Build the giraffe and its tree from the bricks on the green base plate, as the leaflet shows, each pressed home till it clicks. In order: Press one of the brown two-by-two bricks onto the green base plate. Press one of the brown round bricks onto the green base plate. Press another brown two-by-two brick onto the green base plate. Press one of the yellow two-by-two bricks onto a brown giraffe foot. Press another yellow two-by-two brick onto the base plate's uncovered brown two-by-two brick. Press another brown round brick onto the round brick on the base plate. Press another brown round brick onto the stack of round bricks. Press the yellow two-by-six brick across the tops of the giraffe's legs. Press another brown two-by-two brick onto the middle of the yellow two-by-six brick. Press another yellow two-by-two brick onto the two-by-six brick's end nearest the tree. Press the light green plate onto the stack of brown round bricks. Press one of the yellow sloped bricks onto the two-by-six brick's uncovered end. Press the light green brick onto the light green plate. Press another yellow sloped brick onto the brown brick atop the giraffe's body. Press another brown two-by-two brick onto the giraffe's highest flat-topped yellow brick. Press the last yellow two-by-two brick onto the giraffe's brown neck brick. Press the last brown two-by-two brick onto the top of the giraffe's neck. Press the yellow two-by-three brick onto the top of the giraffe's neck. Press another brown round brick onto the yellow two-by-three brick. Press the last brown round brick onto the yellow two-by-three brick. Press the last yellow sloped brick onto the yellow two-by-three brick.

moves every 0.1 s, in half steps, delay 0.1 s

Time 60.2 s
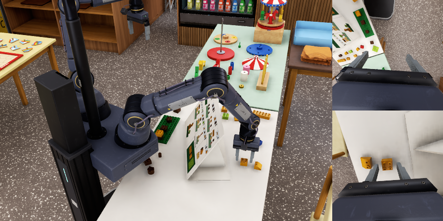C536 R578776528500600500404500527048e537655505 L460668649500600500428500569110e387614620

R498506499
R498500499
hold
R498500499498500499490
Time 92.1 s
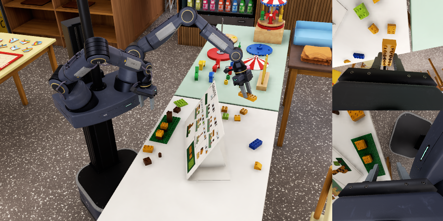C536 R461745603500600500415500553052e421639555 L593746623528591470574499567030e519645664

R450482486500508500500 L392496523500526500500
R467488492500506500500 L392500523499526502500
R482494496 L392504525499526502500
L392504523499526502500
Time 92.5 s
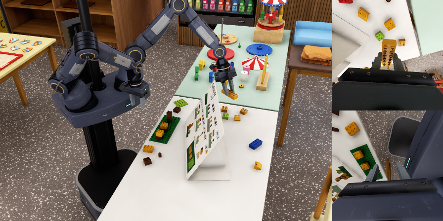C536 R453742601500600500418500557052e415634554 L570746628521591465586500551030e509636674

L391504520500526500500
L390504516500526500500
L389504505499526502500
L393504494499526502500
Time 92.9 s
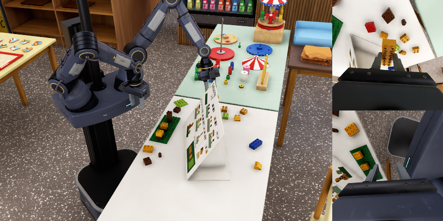C536 R453743601500600500418500557052e415634553 L546747631514591462594500534030e500631681

L391506478500526500500
L397504468500526500500
L403504455500526500500
L405504443499526502500
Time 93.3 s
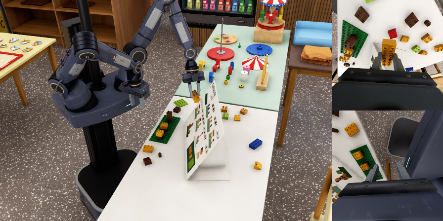C536 R453743601500600500418500557052e415634553 L524749624506591460599499514030e496628680

L412504432499526502500
L422504429500526500500
L423504425500524500500
L422504423500524500500
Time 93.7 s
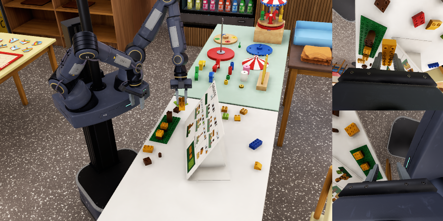C536 R453743601500600500418500557052e415634554 L506750609498591459600500495030e500627668

L422504423500526500500
L421506425500528500500
L426514428500526500500
L434524435498522499500
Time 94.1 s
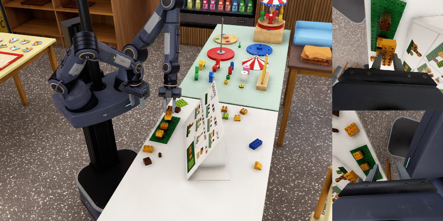C536 R453743601500600500418500557052e415634554 L490752592490592461597500475030e502627646

L453536456498518499500
L474544477500514500500
L488538492500508500500
L494528498
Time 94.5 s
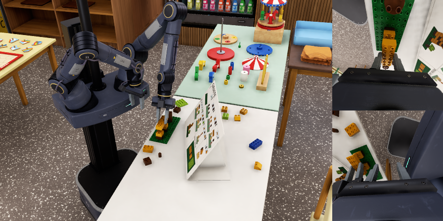C536 R453743601500600500418500557052e415634554 L483761586486592462594500465030e506634632

hold
L499502502
hold
hold
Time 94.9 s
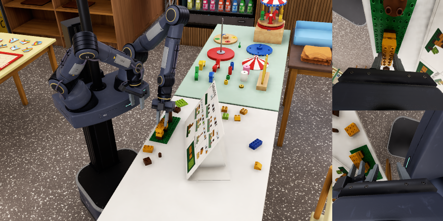C536 R453743601500600500418500557052e415634554 L483763586486591462594500465030e507636630

L498498499
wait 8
L497500501
hold
hold
hold
L497500501
L497504501
L497506501
L500508500
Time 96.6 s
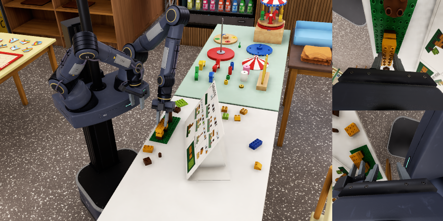C536 R453743601500600500418500557052e415634554 L483764586486591462594500465030e508637629

L500512500
L500520500
hold
L500520500
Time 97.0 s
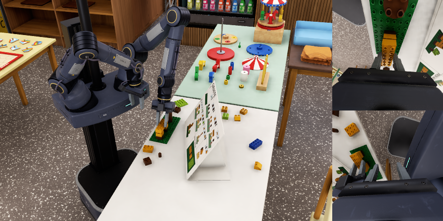C536 R453742601500600500418500557052e415634554 L483764586486591461594499465031e509638630

R500498500
hold
hold
hold
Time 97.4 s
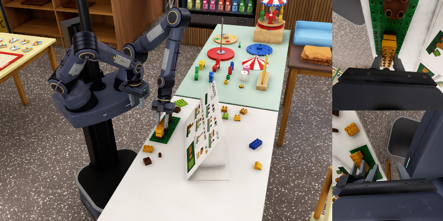C536 R453742601500600500418500557052e415635554 L483766586486591462594500465031e509639629

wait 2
L499504502
L499498502
L497496501
L497492501
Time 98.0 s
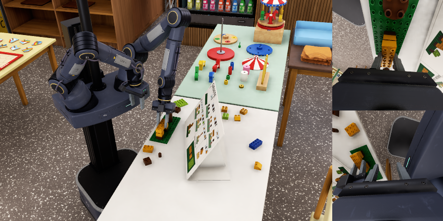C536 R454742600500600500418500557052e415634554 L483765586486591462594500465031e509638629

hold
L498496499
hold
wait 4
L498502499
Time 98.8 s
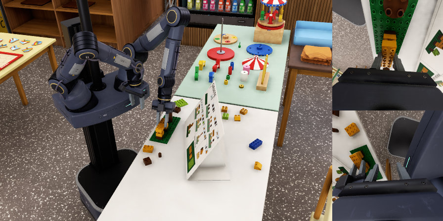C536 R453742601500600500418500557052e415634554 L483765586486591462594500465031e508637629

L500504500
L500502500
hold
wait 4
L497502501
